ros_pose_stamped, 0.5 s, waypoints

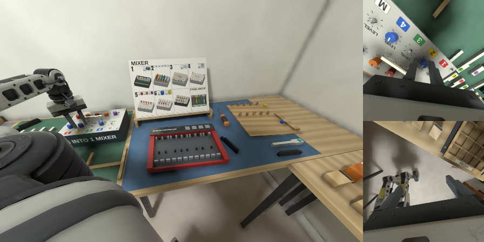R 292 -408 247, 0 0 -100, 0 -100 0, 110. L 139 694 107, 0 0 -100, -99 16 0, 29. Base. Head 40 37. Camera 106 56 453, 61 51 -61, 64 -77 0
right_pose: {position: {x: 0.2923, y: -0.4075, z: 0.2468}, orientation: {x: 1.000, y: 0.000, z: 0.000, w: 0.000}}
right_gripper: {position: 0.1100}
left_pose: {position: {x: 0.1390, y: 0.6935, z: 0.1065}, orientation: {x: 0.648, y: -0.762, z: -0.001, w: 0.001}}
left_gripper: {position: 0.0289}
base: {forward: 0.0000, left: 0.0000, turn_left: 0.000}
head: {pan: 0.699, tilt: 0.650}

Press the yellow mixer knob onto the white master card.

right_pose: {position: {x: 0.2924, y: -0.4074, z: 0.2467}, orientation: {x: 1.000, y: 0.000, z: 0.000, w: 0.000}}
left_pose: {position: {x: 0.1572, y: 0.6542, z: 0.1358}, orientation: {x: 0.670, y: -0.742, z: -0.001, w: 0.000}}
left_gripper: {position: 0.0319}
base: {forward: 0.0000, left: 0.0001, turn_left: 0.000}
